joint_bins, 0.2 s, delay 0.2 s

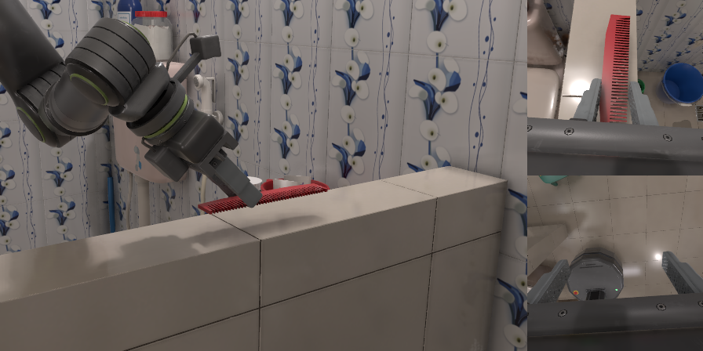R joints 48 11 68 13 -115 8, 641 -234 1099, 0 0 -100, 0 -100 0, 110. L joints 11 29 101 -16 -108 -99, 453 521 1050, 3 70 -72, 100 -4 0, 32. Torso joints 916. Camera 1009 156 1244, -79 56 -26, 58 82 1

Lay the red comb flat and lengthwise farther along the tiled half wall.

128 128 128 128 128 128 255 125 117 124 117 133 131 64 128
